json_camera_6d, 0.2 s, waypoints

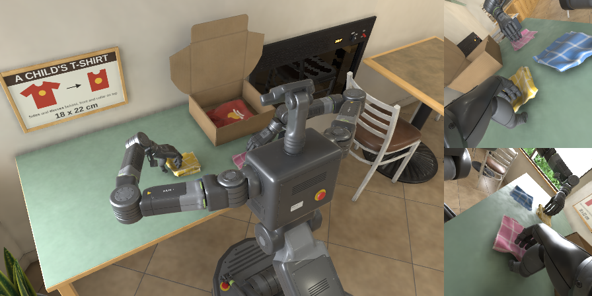R 164 37 1578, -12 73 67, -86 26 -44, 39, tips 15 20 124, 21 74 125, 4 74 125, -13 75 122, -28 76 109. L -213 83 1510, 3 67 74, -87 38 -32, 39, tips 15 -20 124, 21 -74 125, 4 -74 126, -13 -74 122, -28 -75 110. Base. Camera 1157, 4 -70 -71
{"right": {"position": [0.164, 0.037, 1.578], "rotation": [0.500, 0.631, -0.593, -0.857, 0.265, -0.442], "gripper": 0.039, "thumb": [0.015, 0.020, 0.124], "index": [0.021, 0.074, 0.125], "middle": [0.004, 0.074, 0.125], "ring": [-0.013, 0.075, 0.122], "little": [-0.028, 0.076, 0.109]}, "left": {"position": [-0.213, 0.083, 1.510], "rotation": [0.496, 0.632, -0.595, -0.868, 0.384, -0.315], "gripper": 0.039, "thumb": [0.015, -0.020, 0.124], "index": [0.021, -0.074, 0.125], "middle": [0.004, -0.074, 0.126], "ring": [-0.013, -0.074, 0.122], "little": [-0.028, -0.075, 0.110]}, "base": [0.000, 0.000, 0.000]}

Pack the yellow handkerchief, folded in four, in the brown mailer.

{"right": {"position": [0.164, 0.038, 1.579], "rotation": [0.500, 0.631, -0.593, -0.858, 0.264, -0.441], "gripper": 0.039, "thumb": [0.015, 0.020, 0.124], "index": [0.021, 0.074, 0.125], "middle": [0.004, 0.074, 0.125], "ring": [-0.013, 0.074, 0.122], "little": [-0.028, 0.077, 0.109]}, "left": {"position": [-0.213, 0.084, 1.511], "rotation": [0.496, 0.633, -0.595, -0.868, 0.384, -0.315], "gripper": 0.038, "thumb": [0.015, -0.021, 0.124], "index": [0.021, -0.074, 0.125], "middle": [0.004, -0.074, 0.126], "ring": [-0.013, -0.074, 0.122], "little": [-0.027, -0.075, 0.110]}, "base": [0.000, 0.000, 0.000]}
